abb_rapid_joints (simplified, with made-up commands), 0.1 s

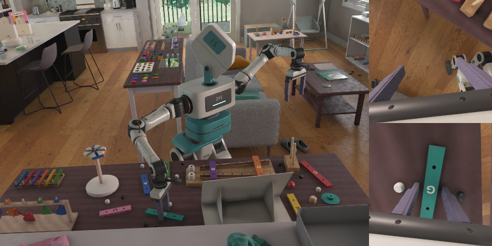R joints 97 79 -111 72 -84 78 -40, 417 -601 757, 0 0 -100, 54 -84 0, 55. L joints -8 125 26 98 127 -98 21, 375 399 1049, 0 0 -100, 0 -100 0, 128. Torso joints 249. Base. Camera 1483 -1178 1830, -74 51 -45, 59 80 -7
T_ROB_R: MoveAbsJ [97.4,78.9,-110.5,71.9,-84.3,77.8,-40.4], v10, fine, tool0;
T_ROB_R: g_MoveTo 55.3;
T_ROB_L: MoveAbsJ [-8.0,124.8,25.6,98.0,126.7,-98.2,21.3], v10, fine, tool0;
T_ROB_L: g_MoveTo 128.0;
Set_torso [249.1];
Set_base [0.0,0.0,0.0];

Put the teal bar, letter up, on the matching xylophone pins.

T_ROB_R: MoveAbsJ [97.1,78.9,-110.6,71.9,-84.2,77.4,-40.4], v30, fine, tool0;
T_ROB_R: g_MoveTo 15.3;
